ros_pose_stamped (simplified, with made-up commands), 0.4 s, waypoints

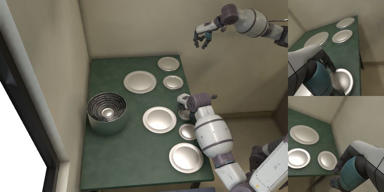R 602 -333 213, 1 0 -100, 100 0 1, 4, tips 21 41 153, 24 75 155, 8 54 93. L 543 44 33, -6 -12 -99, -86 52 -1, 38, tips 21 -18 153, 21 -98 154, 9 -55 85. Base. Camera 358 992 1141, 29 -62 -72, -90 -43 0
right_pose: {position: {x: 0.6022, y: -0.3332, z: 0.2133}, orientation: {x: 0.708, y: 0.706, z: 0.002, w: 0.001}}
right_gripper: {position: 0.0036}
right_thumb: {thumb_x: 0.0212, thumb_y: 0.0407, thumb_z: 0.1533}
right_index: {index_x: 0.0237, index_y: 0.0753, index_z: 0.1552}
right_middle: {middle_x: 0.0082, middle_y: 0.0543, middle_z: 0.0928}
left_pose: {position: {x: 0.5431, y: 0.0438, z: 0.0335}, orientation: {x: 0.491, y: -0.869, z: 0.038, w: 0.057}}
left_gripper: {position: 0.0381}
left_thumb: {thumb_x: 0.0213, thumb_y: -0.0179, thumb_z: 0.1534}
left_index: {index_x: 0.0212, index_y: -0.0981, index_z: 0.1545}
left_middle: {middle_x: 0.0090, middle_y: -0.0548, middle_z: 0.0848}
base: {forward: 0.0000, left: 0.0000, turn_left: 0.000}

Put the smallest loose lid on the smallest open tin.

right_pose: {position: {x: 0.6021, y: -0.3333, z: 0.2134}, orientation: {x: 0.708, y: 0.706, z: 0.002, w: 0.001}}
right_gripper: {position: 0.0042}
right_thumb: {thumb_x: 0.0218, thumb_y: 0.0400, thumb_z: 0.1535}
right_index: {index_x: 0.0233, index_y: 0.0752, index_z: 0.1550}
right_middle: {middle_x: 0.0082, middle_y: 0.0542, middle_z: 0.0929}
left_pose: {position: {x: 0.5433, y: 0.0438, z: 0.0387}, orientation: {x: 0.491, y: -0.868, z: 0.038, w: 0.057}}
left_gripper: {position: 0.0231}
left_thumb: {thumb_x: 0.0227, thumb_y: -0.0343, thumb_z: 0.1514}
left_index: {index_x: 0.0233, index_y: -0.0823, index_z: 0.1526}
left_middle: {middle_x: 0.0090, middle_y: -0.0548, middle_z: 0.0835}
base: {forward: 0.0000, left: -0.0001, turn_left: 0.000}
